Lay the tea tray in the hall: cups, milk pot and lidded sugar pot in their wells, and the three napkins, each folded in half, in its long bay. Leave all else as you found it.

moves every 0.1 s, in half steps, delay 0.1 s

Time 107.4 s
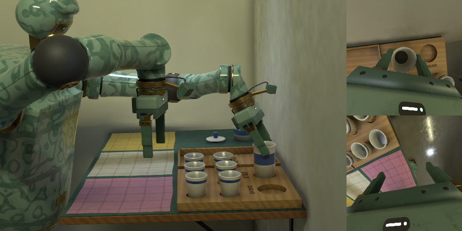C512 R485583519499600500479500402110e449523456 L559600563544588484466500406061e496564631

L497504499
L498504501
L500502500
L500500500
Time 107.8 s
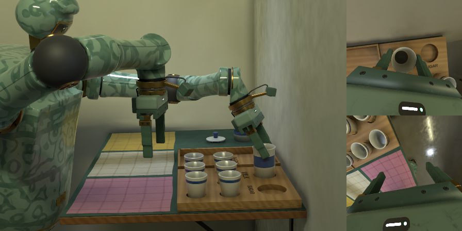C512 R485583519499600500479500402110e449523456 L559601563544588484466500406061e496565631

L498500501e500494504
L498500501
hold
hold
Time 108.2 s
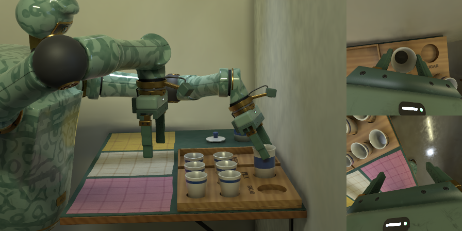C512 R485583519499600500479500402110e449523456 L559602563544588484466500406061e496564631

hold
L498500501500500500515
hold
hold
hold
